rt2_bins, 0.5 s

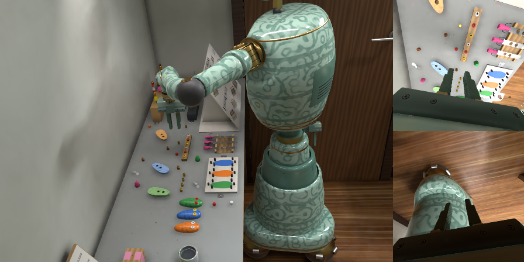R 52 -325 470, -23 30 -93, -80 -60 1, 30. L 275 445 960, -8 11 -99, -82 -57 0, 23. Base. Camera -776 1351 1866, 59 -58 -56, -75 -66 -11

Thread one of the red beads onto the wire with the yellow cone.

0 128 128 128 128 128 128 185 48 173 109 134 134 165 201 128 128 128
